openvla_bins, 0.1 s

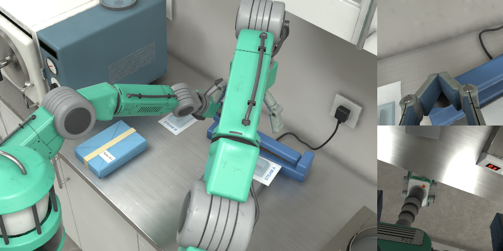R 115 -20 970, -2 71 70, 80 43 -42, 116. L 115 -56 1515, 63 6 78, 62 56 -55, 0. Base. Camera 1161, 2 -71 -70

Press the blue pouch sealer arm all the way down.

128 128 128 128 128 128 255 127 132 132 128 128 128 0 128 128 128
